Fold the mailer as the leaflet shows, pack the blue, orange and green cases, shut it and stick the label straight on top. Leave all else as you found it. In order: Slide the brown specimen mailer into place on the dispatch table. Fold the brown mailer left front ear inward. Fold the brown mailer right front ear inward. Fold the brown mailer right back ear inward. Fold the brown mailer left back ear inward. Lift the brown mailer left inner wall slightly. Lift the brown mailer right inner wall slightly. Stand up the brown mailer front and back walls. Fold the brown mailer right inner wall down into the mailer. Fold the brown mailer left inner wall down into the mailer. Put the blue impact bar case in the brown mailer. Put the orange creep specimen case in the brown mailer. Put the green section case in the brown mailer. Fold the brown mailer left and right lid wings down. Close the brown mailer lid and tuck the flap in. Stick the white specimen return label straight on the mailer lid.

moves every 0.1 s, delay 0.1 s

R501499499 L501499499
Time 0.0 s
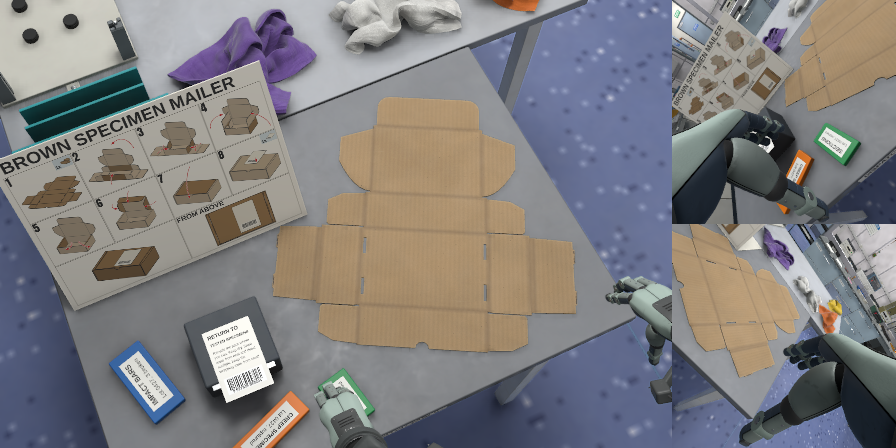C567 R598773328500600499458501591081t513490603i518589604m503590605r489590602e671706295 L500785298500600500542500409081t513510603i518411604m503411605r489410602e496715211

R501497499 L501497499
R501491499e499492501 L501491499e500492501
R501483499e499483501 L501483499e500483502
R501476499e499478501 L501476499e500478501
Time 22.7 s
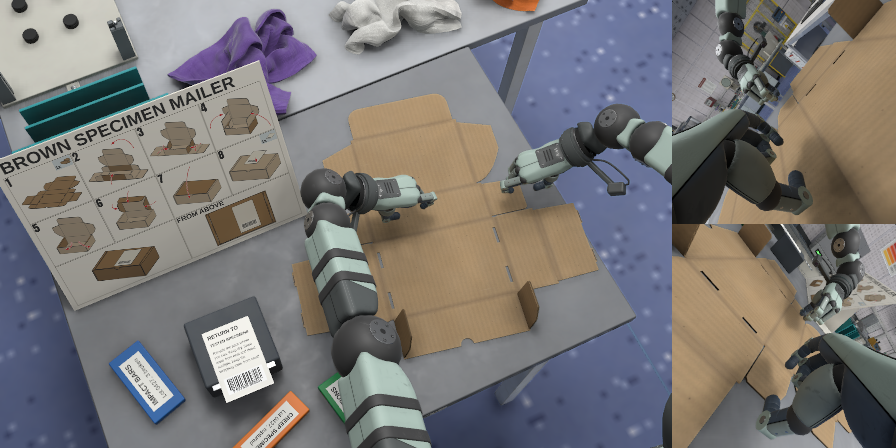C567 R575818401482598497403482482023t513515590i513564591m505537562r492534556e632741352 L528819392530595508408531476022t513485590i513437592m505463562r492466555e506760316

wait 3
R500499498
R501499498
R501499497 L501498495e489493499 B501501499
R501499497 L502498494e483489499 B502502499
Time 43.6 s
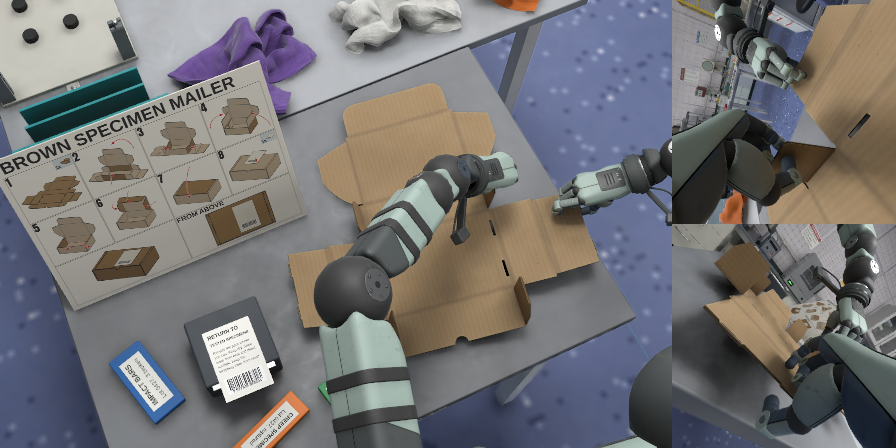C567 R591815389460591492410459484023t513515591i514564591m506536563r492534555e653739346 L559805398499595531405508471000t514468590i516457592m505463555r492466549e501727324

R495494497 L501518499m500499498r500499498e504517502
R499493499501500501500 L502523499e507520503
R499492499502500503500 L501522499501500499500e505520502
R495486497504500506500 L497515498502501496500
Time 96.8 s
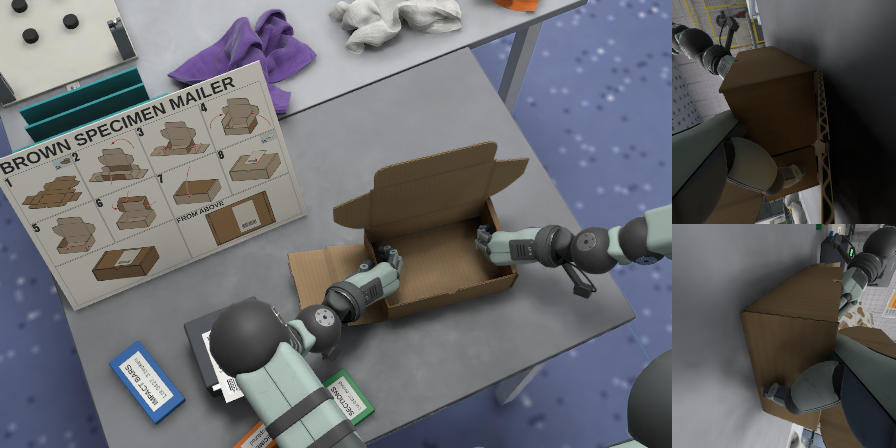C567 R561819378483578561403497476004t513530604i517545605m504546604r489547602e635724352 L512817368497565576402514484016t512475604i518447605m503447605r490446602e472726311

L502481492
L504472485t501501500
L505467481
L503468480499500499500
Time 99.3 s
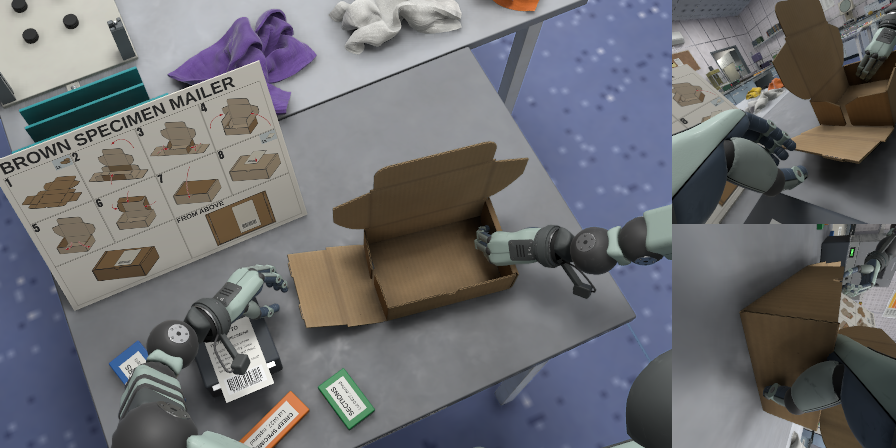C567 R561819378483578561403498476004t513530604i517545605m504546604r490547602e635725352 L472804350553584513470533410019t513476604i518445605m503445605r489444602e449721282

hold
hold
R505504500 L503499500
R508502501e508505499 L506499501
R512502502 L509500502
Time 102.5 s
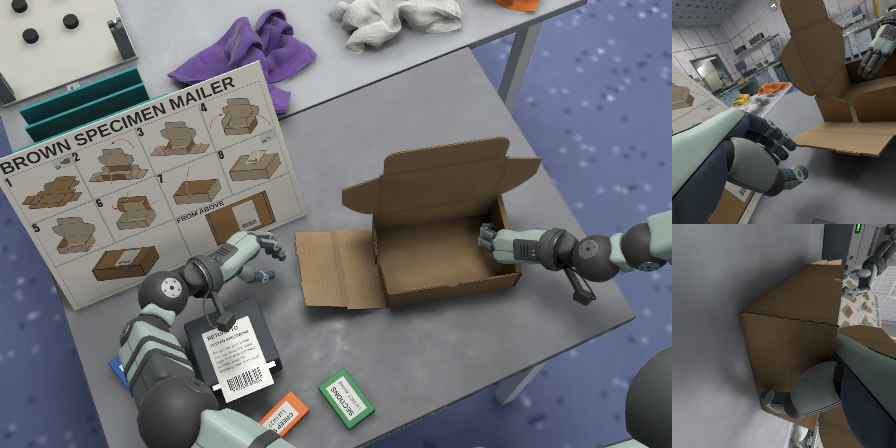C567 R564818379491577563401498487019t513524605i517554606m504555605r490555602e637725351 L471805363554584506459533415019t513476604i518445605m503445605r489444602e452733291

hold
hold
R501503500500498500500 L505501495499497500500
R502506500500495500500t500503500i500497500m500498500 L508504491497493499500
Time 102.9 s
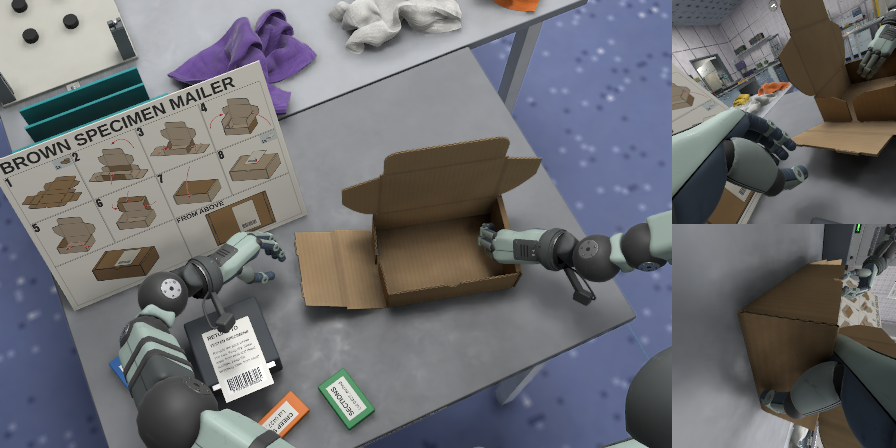C567 R564818379490577563401498487019t513524605i517554606m504555605r490555602e637725351 L471805363554584506459533415019t513476604i518445605m503445605r489444602e452733291

R503506499t500506500i500494500m500495500r500496501 L509505489496491498500
Rt500506500 L508505490497492498500
Rt500501500i500494500m500495500r500496500 L506503495498495499500
Rt500500499i500494500m500495500r500494500
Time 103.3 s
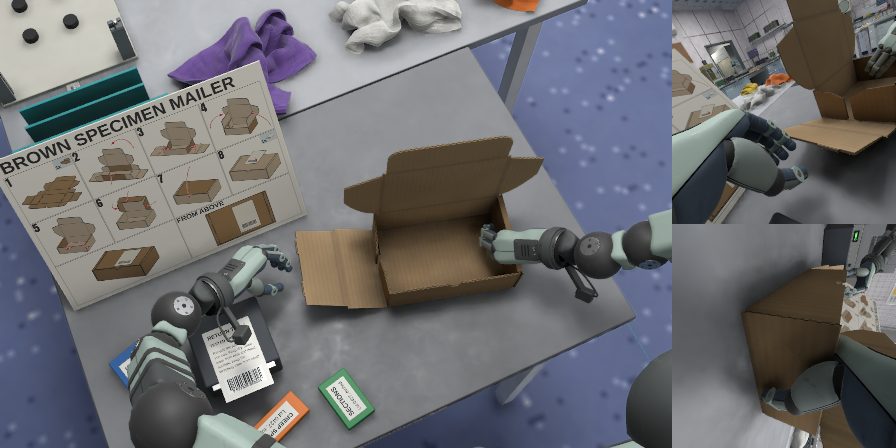C567 R564819379488577562401498483011t512526605i517549606m504550605r490552603e637725351 L474807359556583509470529409019t513476604i518445605m503445605r489444602e452728289

Ri500494500m500495500r500494500
Ri500494499m500495500 L501499499
R503505500t501503500i500497499m500499500r500494500 L502500499499499500500
Rt502516495i500492496m500498498r500493500 L505507499494491498500
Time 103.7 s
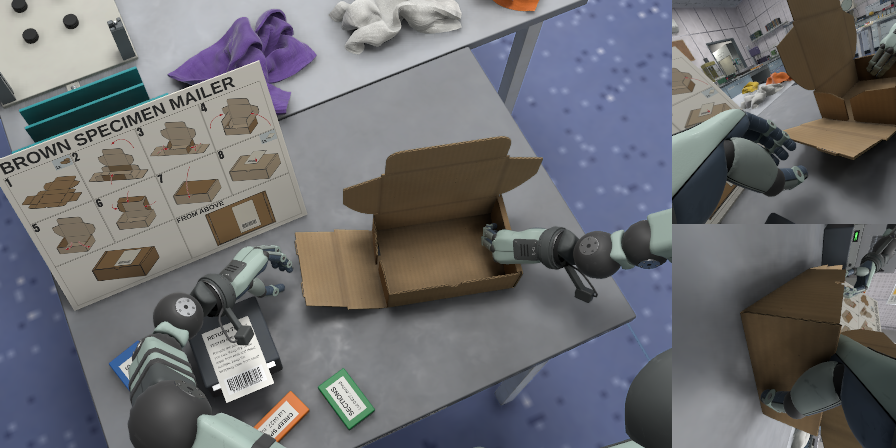C567 R564819379488578562401498483008t512524605i517544606m504545606r490545603e637725351 L474808359556583508472529408019t513476604i518445605m503445605r489444602e452727288

Rt503528488i499486493m500495496 L509514500488482496500e501494499
Rt505536482i498481490m500492495r501494497 L516517502482474494500
Rr501492496 L522515503481473493500t500502500i500498500m500498500r500498500
Ri499481490 L521498502492488495500
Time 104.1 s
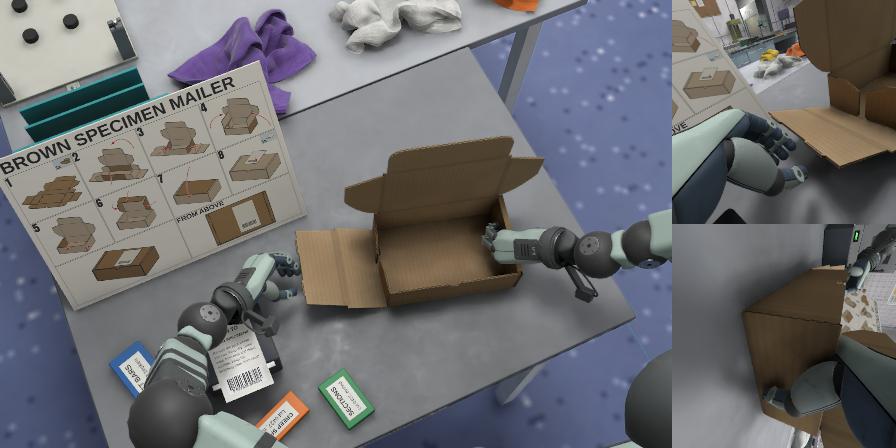C567 R564819379488578562401498483004t512527604i517543605m503544604r489543603e637725351 L479814359559580509501510401019t513476604i518445605m503445605r489444602e452724289

L518480501507507497500t500502500m500498500
R501505499 L517473501519519499500t500504500i500496500m500495500r500496500
R500505499 L518475502525524501500t500502500i500499500m500498500r500498500
L520480503528526505500t500505500i500496500m500495500r500495500
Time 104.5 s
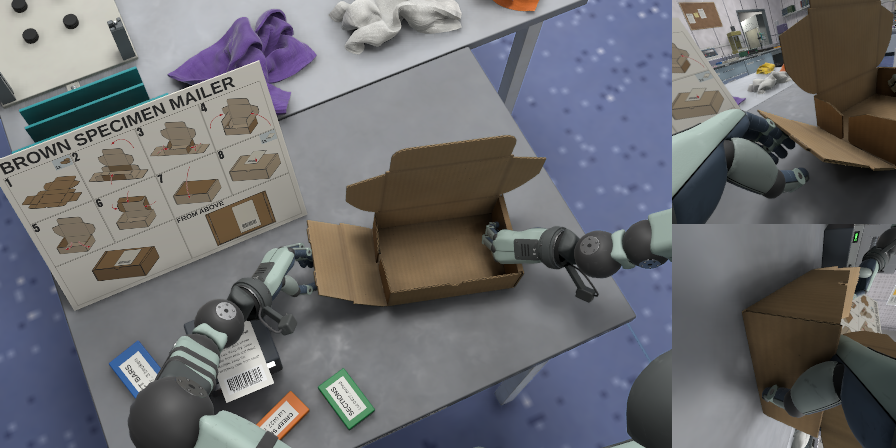C567 R564819379488578562401498483004t512527604i517543605m503544604r488543603e637725351 L488805360563576513486528405027t513480604i518441605m503441605r489441602e452724289

L522483504528526509500t500502500i500498500m500499500r500498500
R501505500r503492496 L523486506527526512500t500505500i499494500m500495500r500495500
L524490508525525514500t500501500i499497500m500499500r500499500
L524494509524525515500t500504500i500493500m500496500r500496500
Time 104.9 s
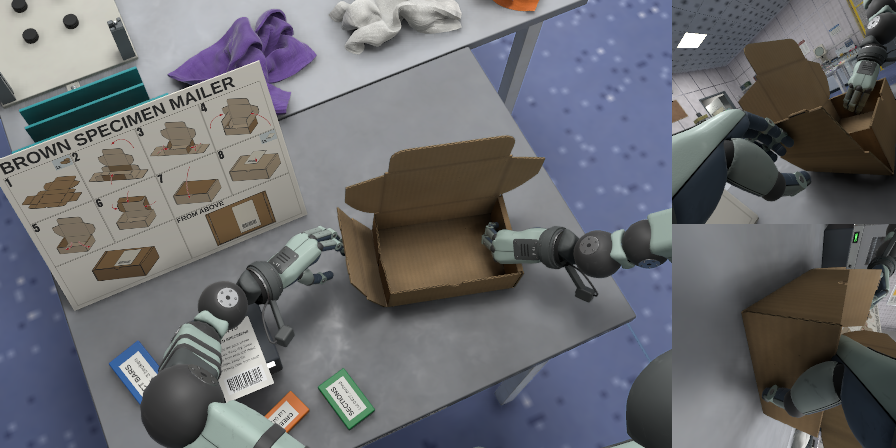C567 R564819379488578562402498483004t512527604i517543605m503544604r489543603e637725351 L496800363558579520451553431033t512483604i517438605m503438605r489437603e454727293

L525496510523525516500t500502500i500496500m500499500r500499500
L529499511521524517500t500505500i501493500m500495500r500496500
L532501511519521517500t500507500i501490500m500493500r500493500
L531506511517519518500t500507500i501490500m500493500
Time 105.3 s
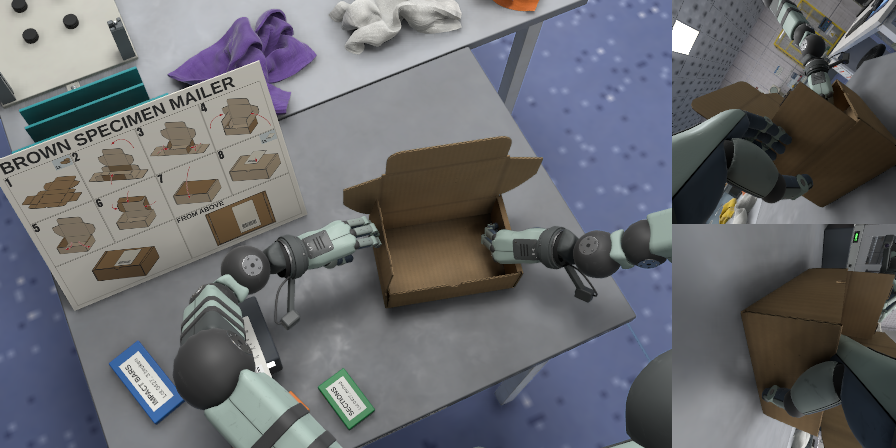C567 R564819379488578562401498483004t512527604i517543605m503544604r490543603e636725351 L509799368546584529418553478043t512488604i517432605m503433605r489433603e466726306

L527512511515516518500i500490500
L521519508510509514500
L515525504504501511500
L508528500501496510500
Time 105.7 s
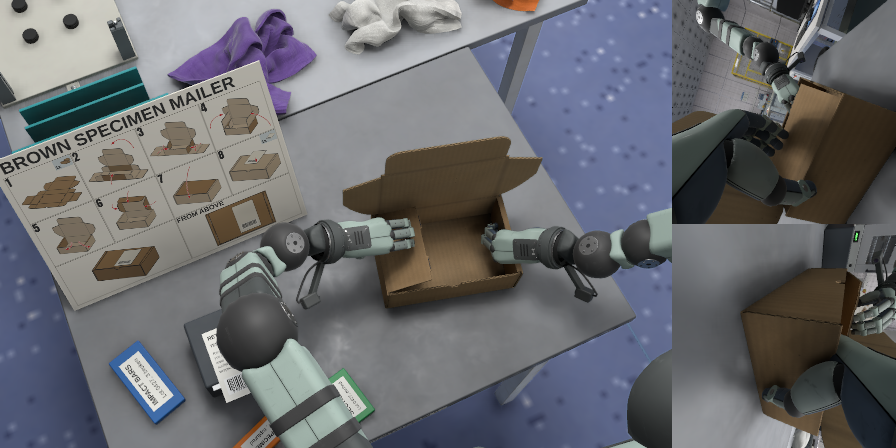C567 R564819379488578562401498483004t512527604i517543605m503544604r490543603e636725351 L517805372534587536407537499054t512492604i517423605m503429605r489429603e474723312

L501528499499495511500i501501500
L495523498498496512500i501502500
L492517497499496511500t500497500i501499500r500502500
Rt504534482i498482491m501494497 L494509498503496509500t500496500i500502500r500503500
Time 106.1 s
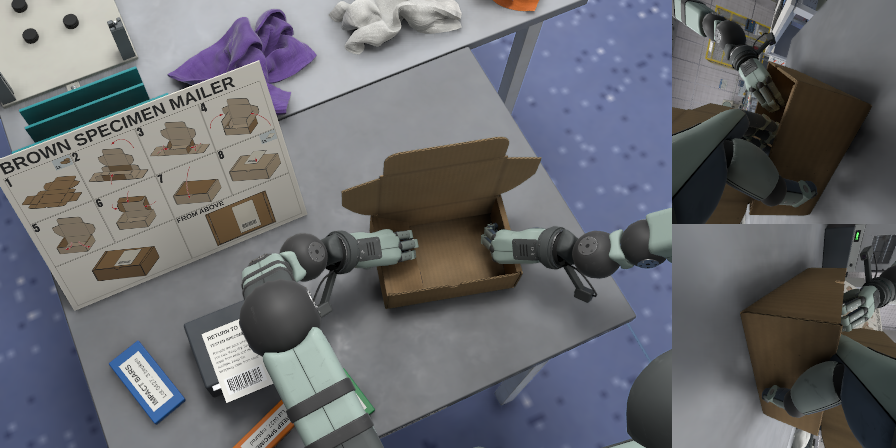C567 R563819379489578562401499483004t512527604i517543605m503544604r490543603e636725351 L516815371518591537403522493055t512493604i518423605m503428605r489429603e481722316

L497503499508496508500t501491500i500506501m501502500
L499501500510497508500m501503500
L500500501511497508500r500502500
L499500502510497507500t500496500i499506500m500504500r500503500e503494500
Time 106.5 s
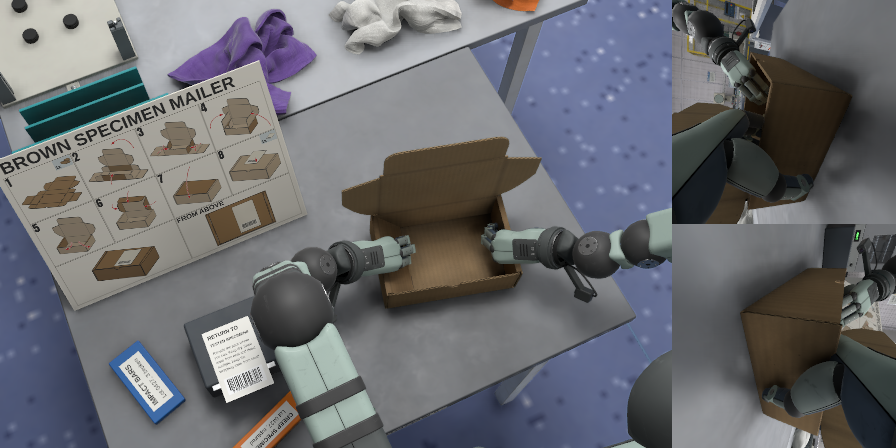C567 R564819379489578562401499483004t512527604i518543605m503544604r490543603e636725351 L515817371505588548401511490045t513485604i518425606m504429605r489431603e485718317

L499500502510497507500t500497500i499506500
L500500501511497507500t500497500m500503500r500503500
L500500501510497506500t500497500i500506500m500504500r500503500
L499500501507499503500t500497500i500506500
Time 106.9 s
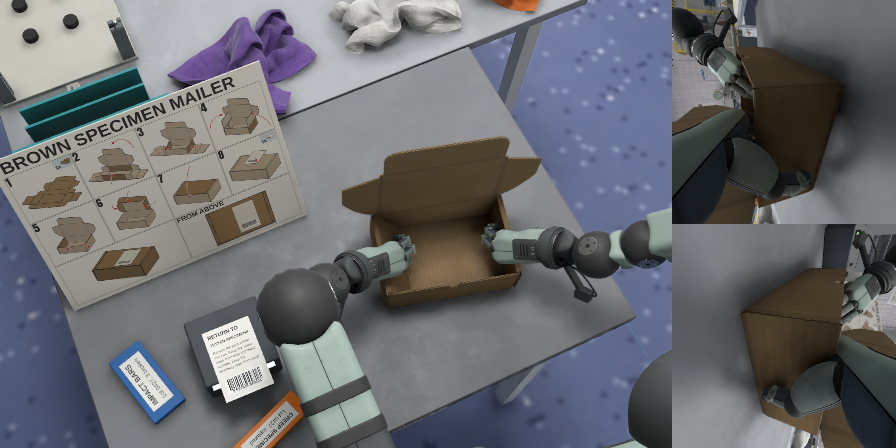C567 R564819379489578562401499484004t512527604i518543605m503544604r490543603e636725351 L514816372494579561401503487039t513482604i518428606m504432605r489434603e486716317

L498500501503501499500t500497499i500506500m500503500r500503500
Rr501491495 L498500500501502497500t500497499i500506500m500503500r500503500
L498500500500502497500t500496499i500507500m500504500
L499500499500502498500t500496499i500507499
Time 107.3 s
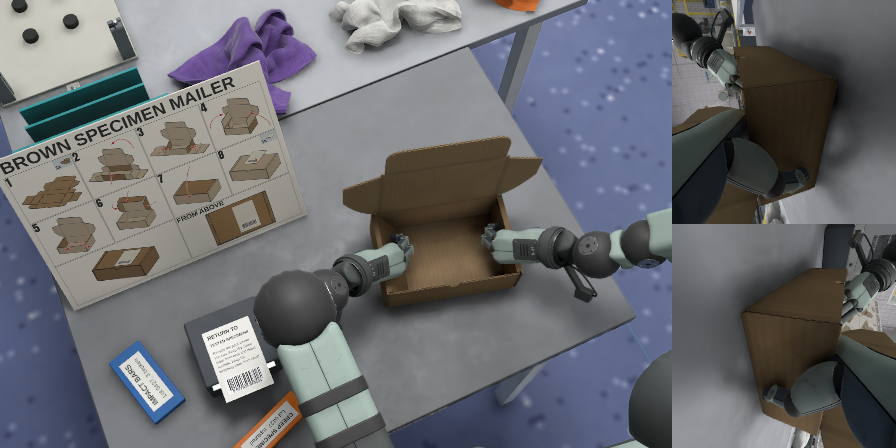C567 R564819379488578562401499483004t512527604i518543605m503544604r490543603e636725351 L514816372497576564401505489032t513478603i518431606m504435605r489438603e485717317

L499499500500502498500t500495499i499508499m500504499r500502500
L499499500500502498500t500494499i499508499m500505499r500502500
Lt500493499i499508499r500503500
Lt500493498i500508499m500505499
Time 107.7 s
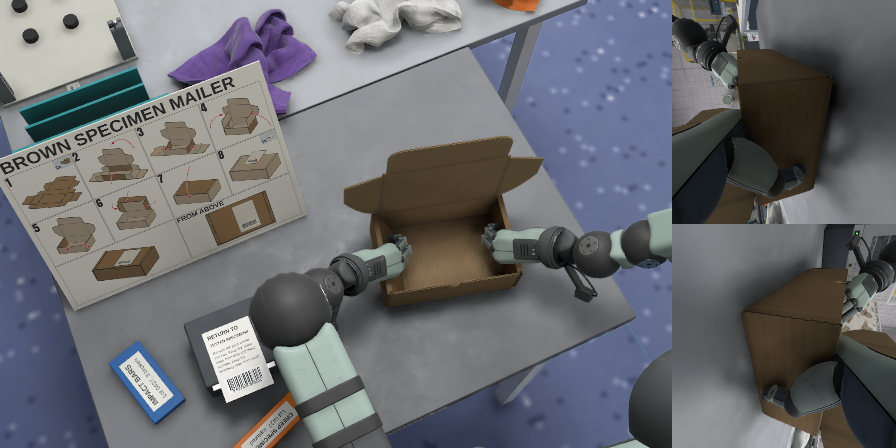C567 R564819379488578562401498483004t512527604i518543605m503544604r490543603e636725351 L514816373499576565401507491023t513473603i517436605m504439605r489441603e484718317

R501505499 Lt501491498i500508499m500505499r500503500
Lt501490497i500508499m500505499
Lt501489497i500508499m500505499
Lt501487496i500509498m500505499r500502500
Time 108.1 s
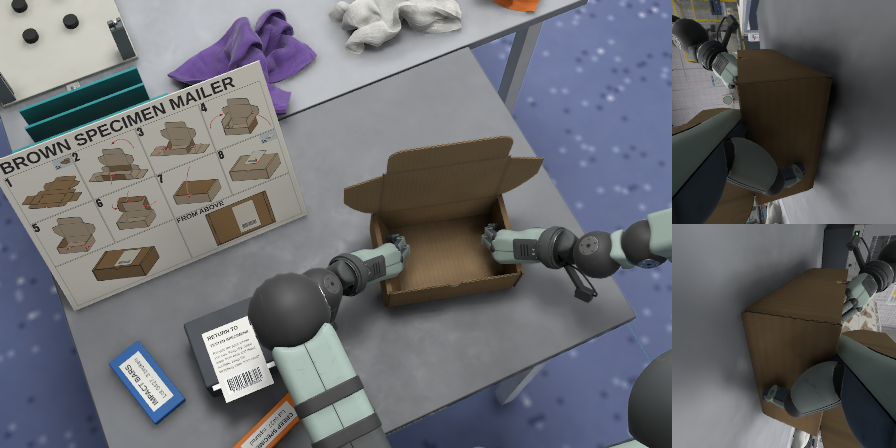C567 R564819379488578562401498483004t512527604i518543605m503544604r490543603e636725351 L513816373500576565401507491020t513472603i518439605m504441605r489443603e484718317

Lt501486495i500509498m500505499
Lt502484495i499510498m500506499r500502500
R500505499m501495498 L500499499500501499500t502483494i499511498
L500498499500501498500t502482493m500507498
L500498500501501498500t502480492i500512497r500502499
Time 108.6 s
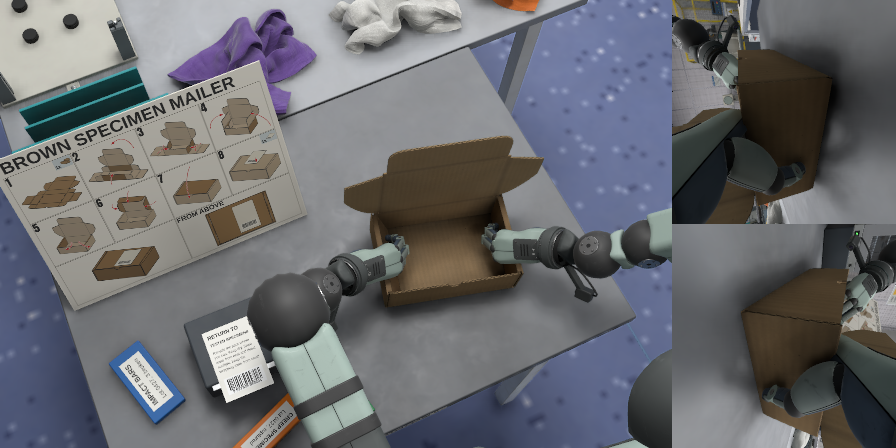C567 R564819379488578562401498483004t512527604i518543605m503544604r490543603e636725351 L513816372500576565401508492018t513472603i517440605m504442605r489445603e483718316

L500499500501501498500i500513497m500508498r500505498
Lt502478491i500514496m500508497
L501499500500501499500t502480492i500513497r500504499
R500505499 Lt503476489i499514496m500508497
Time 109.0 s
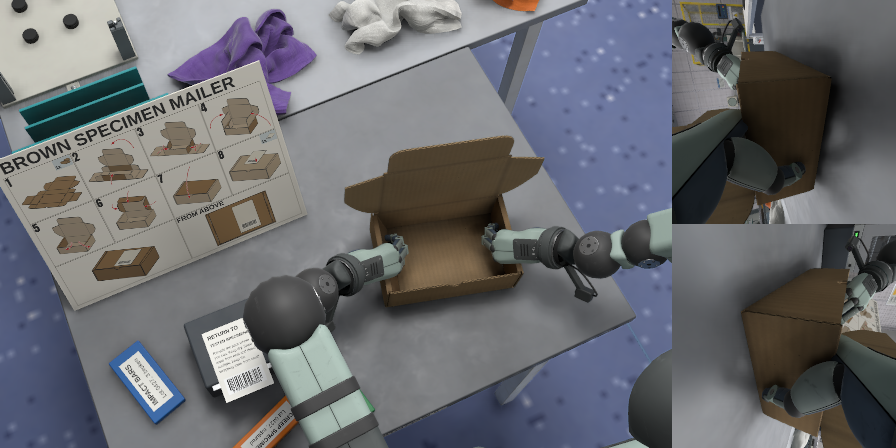C567 R564819379488578562401498483004t512527604i518543605m503544604r490543603e636725351 L513816372503576565401510493017t513472603i518441605m503443605r489446602e482719316

Lt503475488
Lt503474488r501503499
Lt503474487i500512496r501504499
Lt503473487i500513496m500507498
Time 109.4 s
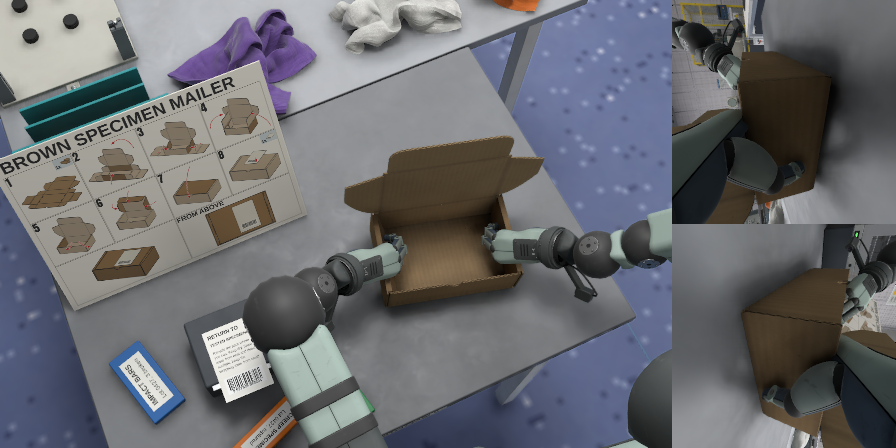C567 R564819379488578562401498483004t512527604i518543605m503543604r490543603e636725351 L513816372503576565401510493013t513471603i517444605m503445605r489447602e482719316

Lt503472486
Lt503472485
hold
Lt503472485
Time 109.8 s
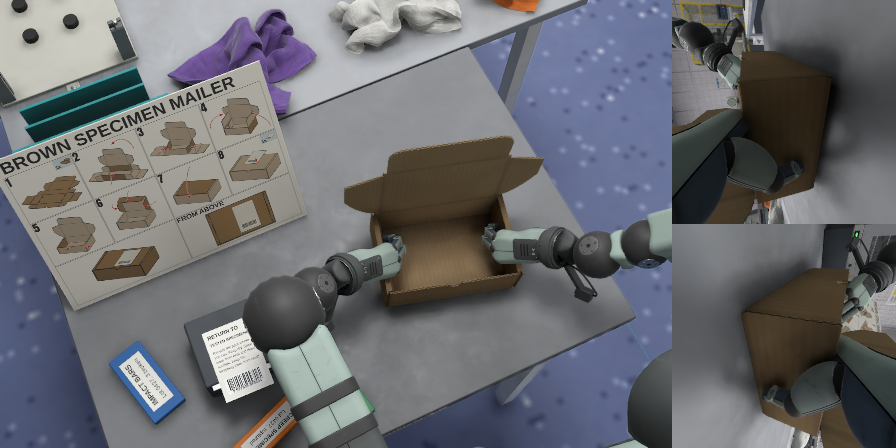C567 R564819379488578562401498483004t512527604i518543605m503543604r490543603e636725351 L513816372503576565401510493011t514470603i518446604m503447605r490448602e482719316

hold
hold
hold
L502499499501501499500r500502499
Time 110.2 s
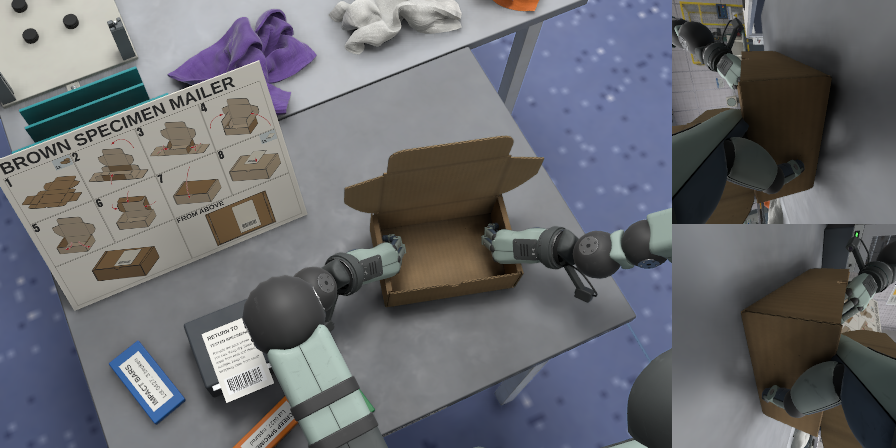C567 R564819379488578562401498483004t512527604i518543605m503543604r490543603e636725351 L513816372503576564401510493010t514470603i518446604m503447605r490448602e482719316

L502499499501502498500
hold
L502498500501502498500r500503499
L502498500502502498500
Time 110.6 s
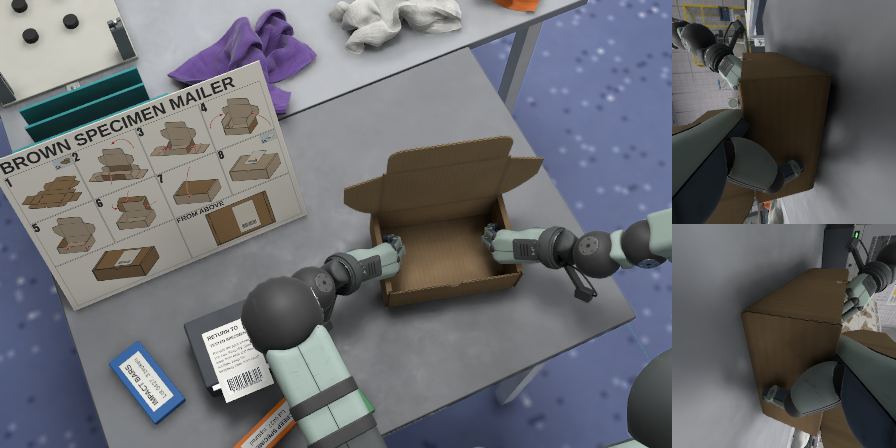C567 R564819379488578562401498483004t512527604i518543605m503543604r490543603e636725351 L513816372504576564401511494010t514470603i518446604m503447605r490448602e482720316

L502498499502502498500
hold
Rt505534482m501496498r501491494 L502499499501501498500
hold
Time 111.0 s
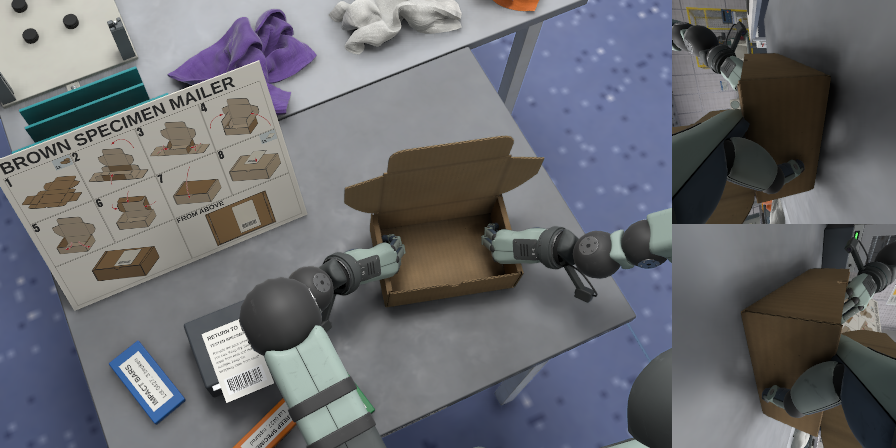C567 R564819379488578562401498483004t512527604i518543605m503543604r490543602e636725351 L513816372506576565401512495010t514470603i518447604m503447605r489448602e481720316

hold
hold
Rm499497499r501492495 L503498500501500501500r500502500
L503498499501499502500
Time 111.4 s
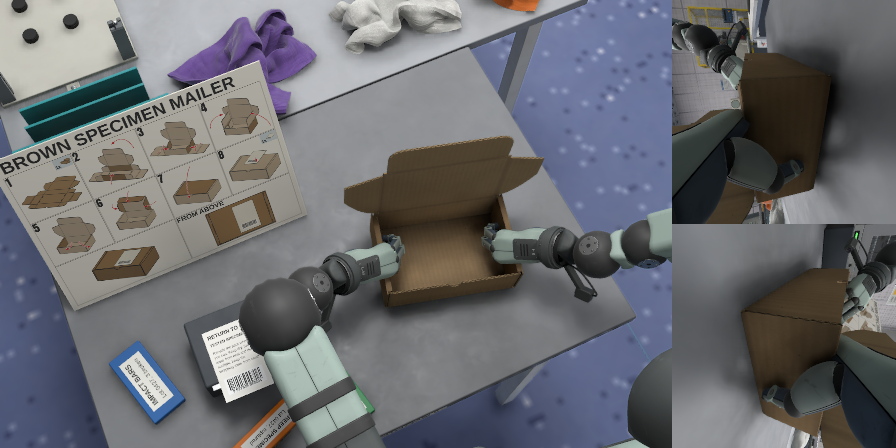C567 R564819379488578562401498483004t513527604i518543605m505543604r490543602e636725351 L513816372506576564401512494010t514469603i518447604m503448604r489448602e481721316

hold
Rm500496498 L502499500r501500500
L502499500
hold
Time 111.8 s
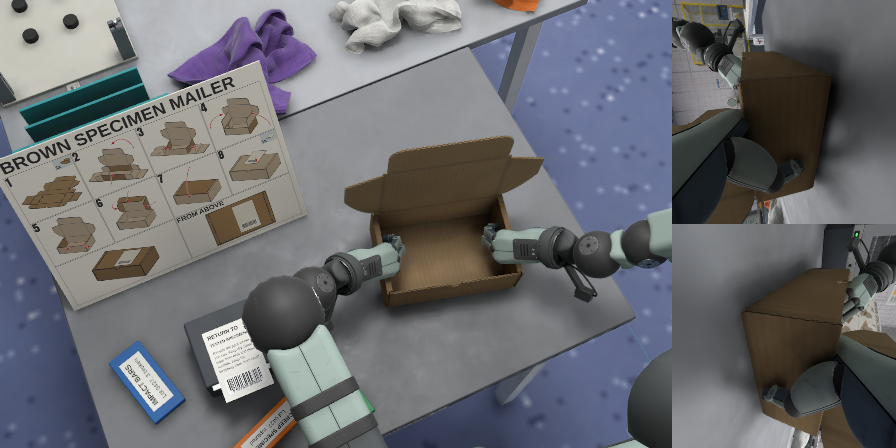C567 R564819379488578562401498483004t513527604i518543605m503544604r490543602e636725351 L513816372503577564401510493009t514469603i518447604m503448605r490448602e482719316

Lr500502499
L502499500501501499500
L502499500501502498500
Lr500503499
hold
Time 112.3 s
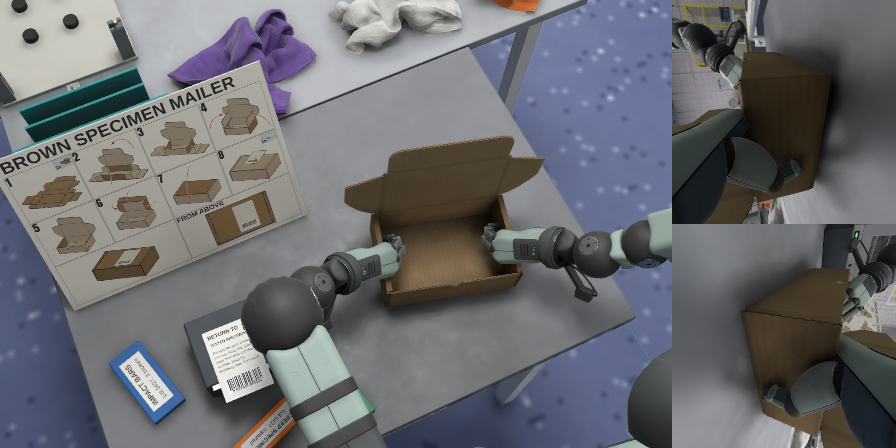C567 R564819379488578562401498483004t513527604i518543605m503544604r490543601e636725351 L513816373505577564401511494009t514469603i518447604m503448604r490448602e482720316

hold
L502498499502501499500r500502500
L502498499502502498500i499509497
Lr500501500
Lt502472485r500500499
